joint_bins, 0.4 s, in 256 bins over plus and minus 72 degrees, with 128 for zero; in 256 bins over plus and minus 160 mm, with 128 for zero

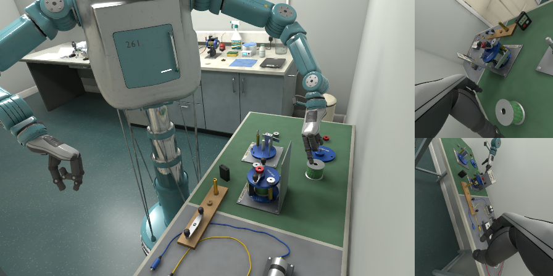R joints 33 64 -50 104 73 -40 -43, 459 -303 210, 31 -14 -94, 42 91 0, 12, tips 15 28 124, 15 65 126, 7 44 74. L joints 52 59 -85 65 127 -21 -88, 498 434 105, 26 20 -94, -61 79 0, 71, tips 15 12 123, 15 -105 124, 7 -44 74. Torso joints 491. Base. Camera 1092 -105 656, -81 24 -53, 33 94 -9

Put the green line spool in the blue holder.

128 128 128 128 128 128 128 31 128 128 128 128 128 128 128 128 128 129 128 125 129 126 131 133 189 128 128 128 128 128 128 128 128 128 128 128 128 128
